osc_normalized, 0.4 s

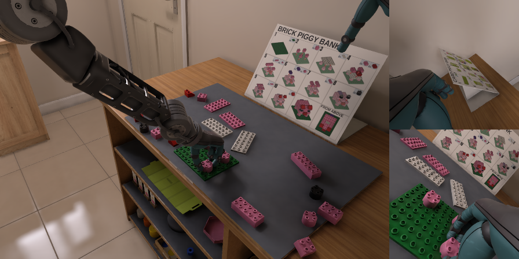R 177 -174 34, 6 1 -100, -1 100 1, 25, tips 16 25 124, 24 65 125, 6 65 125, -10 43 56. L 459 -29 406, 0 0 -100, -100 0 0, 96, tips 15 12 123, 21 -106 124, 4 -106 125, -13 -107 122. Base. Camera 680 -590 614, -66 49 -58, 60 80 -1

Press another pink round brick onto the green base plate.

[0.002, 0.004, 0.057, -0.008, -0.001, 0.001, -0.18, -0.003, -0.119, 0.004, 0.002, 0.123, 0.002, 0.000, 0.129, 0.005, 0.000, -0.016, 0.031, 0.000, 0.000, 0.000, 0.000, 0.000, 0.000, -1.00, 0.000, 0.000, 0.000, 0.000, 0.000, 0.000, 0.000, 0.000, 0.000, 0.000, 0.000, 0.000, 0.000, 0.000, 0.000]
